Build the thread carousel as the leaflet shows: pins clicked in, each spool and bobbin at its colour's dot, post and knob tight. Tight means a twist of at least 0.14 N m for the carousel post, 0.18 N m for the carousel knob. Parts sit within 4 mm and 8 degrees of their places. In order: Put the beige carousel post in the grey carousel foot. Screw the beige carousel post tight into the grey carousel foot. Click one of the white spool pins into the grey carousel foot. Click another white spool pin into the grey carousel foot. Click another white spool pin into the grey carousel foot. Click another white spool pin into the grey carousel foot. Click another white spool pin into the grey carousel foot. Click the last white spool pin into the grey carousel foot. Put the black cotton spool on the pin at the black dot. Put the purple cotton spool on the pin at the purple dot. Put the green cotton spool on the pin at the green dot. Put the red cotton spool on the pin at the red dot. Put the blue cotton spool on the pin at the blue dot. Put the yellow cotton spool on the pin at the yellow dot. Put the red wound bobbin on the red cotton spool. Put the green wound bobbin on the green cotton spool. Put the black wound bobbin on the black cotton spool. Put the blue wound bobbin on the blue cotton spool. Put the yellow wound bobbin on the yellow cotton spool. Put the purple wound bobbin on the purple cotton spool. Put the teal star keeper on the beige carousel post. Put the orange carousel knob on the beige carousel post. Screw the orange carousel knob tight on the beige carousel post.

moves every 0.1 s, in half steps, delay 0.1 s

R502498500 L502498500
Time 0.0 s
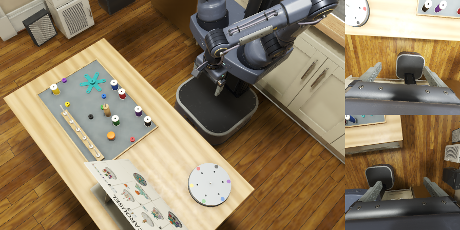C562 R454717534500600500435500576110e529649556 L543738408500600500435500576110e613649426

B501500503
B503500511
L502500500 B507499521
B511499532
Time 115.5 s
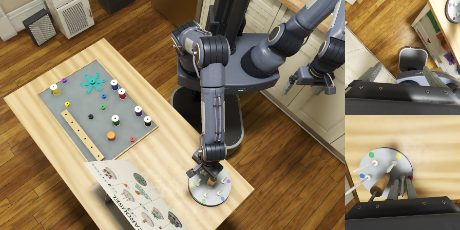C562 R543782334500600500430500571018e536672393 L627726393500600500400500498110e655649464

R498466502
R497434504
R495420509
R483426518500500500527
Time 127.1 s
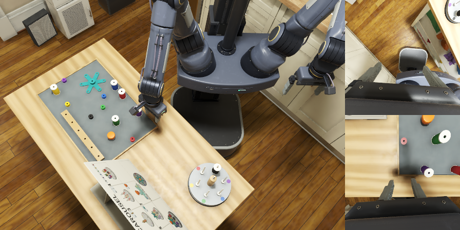C562 R486774391500600500427500568045e501650432 L627726393500600500400500498110e655649464

R429522561
R445520549
R468514528
R488504511
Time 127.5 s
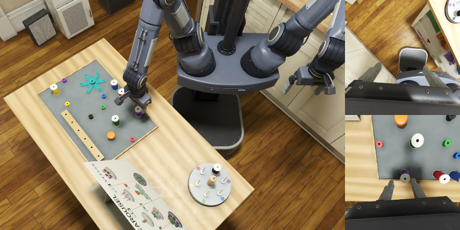C562 R474778401501600500426501568045e496651434 L627726393500600500400500498110e655649464

hold
hold
R500500502
hold
R500510502
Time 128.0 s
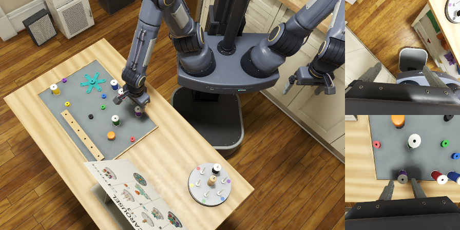C562 R474778401500600500426500568045e496651433 L627726393500600500400500498110e655649464

R500528502
R500540502
R500540502
R500526502
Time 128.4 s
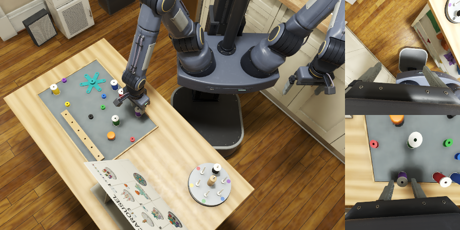C562 R474784401500600500426500568045e493655426 L627726393500600500400500498110e655649464

R500510502
hold
hold
R500498500500500500460
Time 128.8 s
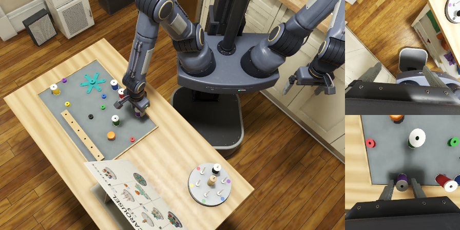C562 R474787401500600500426500568045e493656425 L627726393500600500400500498110e655649464

R500498500500500500460
R500498502500500500460
hold
R502500502500500500463
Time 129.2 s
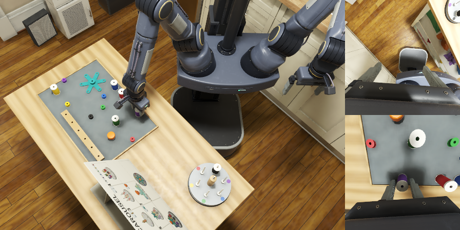C562 R474787401500600500426500568027e493656425 L627726393500600500400500498110e655649464

hold
hold
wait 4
R509470493
R522440483
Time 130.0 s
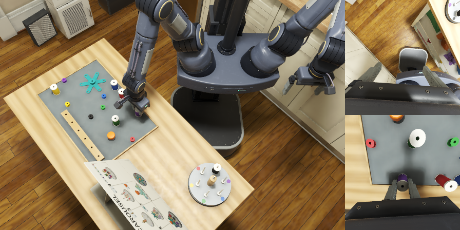C562 R475785400500600500426500568027e494655426 L627726393500600500400500498110e655649464

R545428464
R565434448
R575446435
R582454430
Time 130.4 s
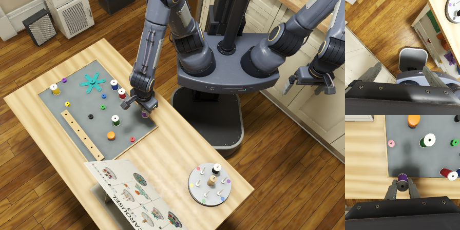C562 R487771390500600500426500568027e501649434 L627726393500600500400500498110e655649464

R586462429
R588466427
R588470427
R587474427
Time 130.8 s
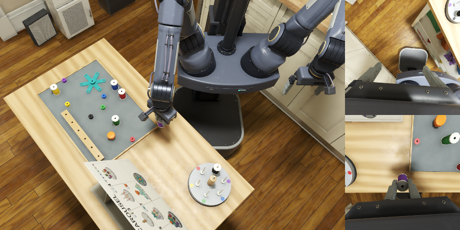C562 R505764375500600500426500568027e509649429 L627726393500600500400500498110e655649464

R587476427
R584478429
R587478427
R587480427e561518454
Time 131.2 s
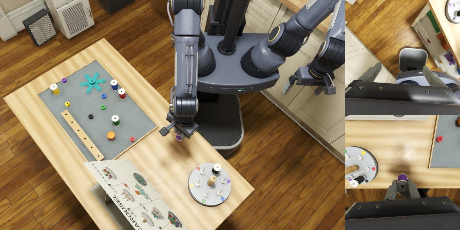C562 R523759359500600500426500568027e519651420 L627726393500600500400500498110e655649464

R587482427e561522454
R589484425
R587486427
R587486427
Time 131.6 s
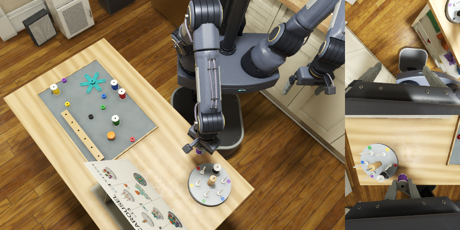C562 R544756342500600501426500568027e532657410 L627726393500600500400500498110e655649464

R587488427
R585492427
R575498435
R557502453
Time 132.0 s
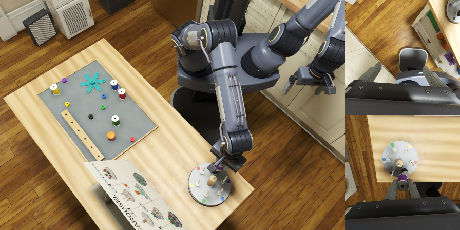C562 R561755327500600501426499568027e542667400 L627726393500600500400500498110e655649464

R532502474
hold
hold
R498498502
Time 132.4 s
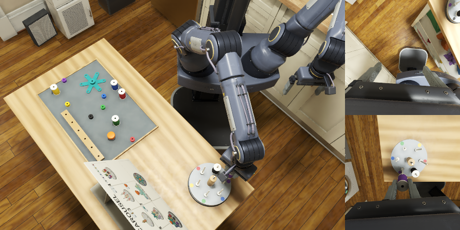C562 R563755325500600500426500568027e545671397 L627726393500600500400500498110e655649464

hold
R500502502
R498516502
R498530500
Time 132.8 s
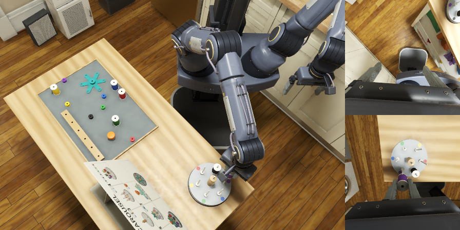C562 R563757325500600500426500568027e545671397 L627726393500600500400500498110e655649464

R498530500
R498520502
R498522502
R498534502
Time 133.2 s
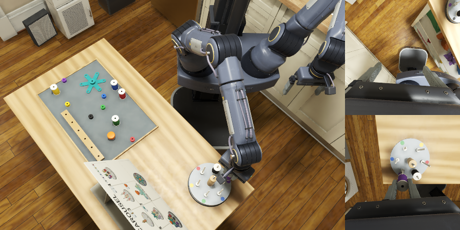C562 R563762325500600500426500568027e545673395 L627726393500600500400500498110e655649464

R498544502
R497548504
R500548502
R500548502
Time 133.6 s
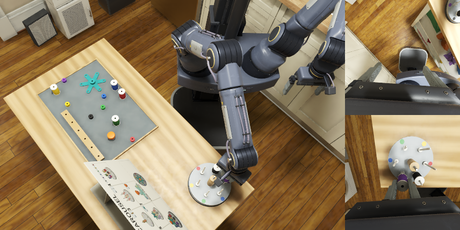C562 R563772325500600500426500568027e546677392 L627726393500600500400500498110e655649464

R500542502
R498532502500500500514
R498516502500500500510
hold
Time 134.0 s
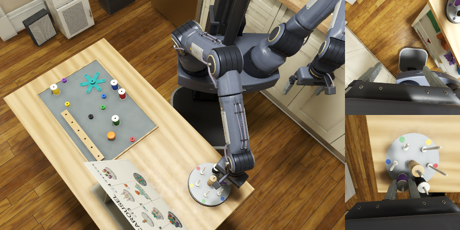C562 R563779325500600500426500568027e547680390 L627726393500600500400500498110e655649464

R500500502
hold
hold
hold
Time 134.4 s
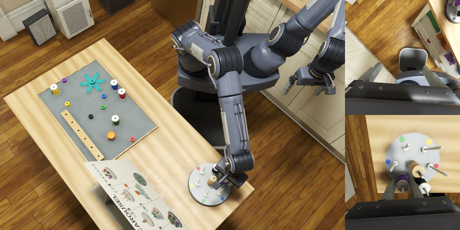C562 R563779325500600500426500568037e547680390 L627726393500600500400500498110e655649464

hold
R500464502
R497430504
R491416505
R478428513
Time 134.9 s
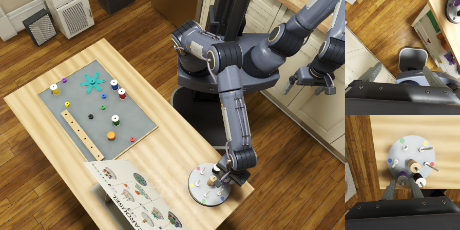C562 R563768325500600500426500568037e546675393 L627726393500600500400500498110e655649464

R450450530
R419470548500500500508
R401486557
R397492561
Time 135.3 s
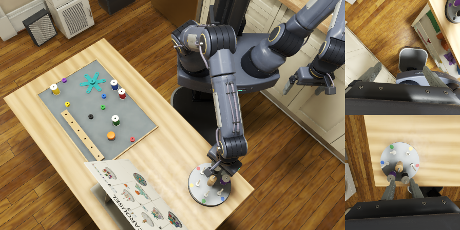C562 R546761335500600500426500567037e537664401 L627726393500600500400500498110e655649464

R397498561
R397502561
R397506561
R399508559
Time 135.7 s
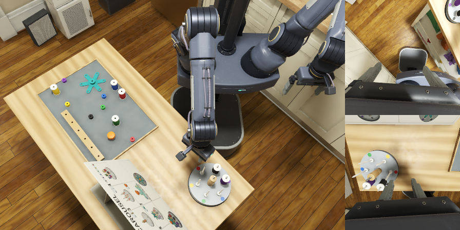C562 R527762345500600500426500568045e524657409 L627726393500600500400500498110e655649464

R397510559
R401510559
R399510561
R399512561
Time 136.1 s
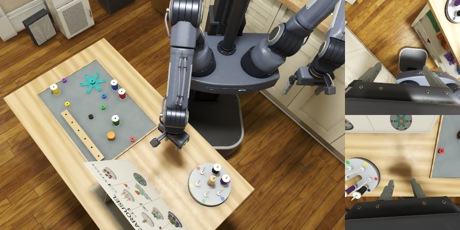C562 R506764358500600500426500568045e513654416 L627726393500600500400500498110e655649464

R399514559
R399516559
R403516558
R401516557
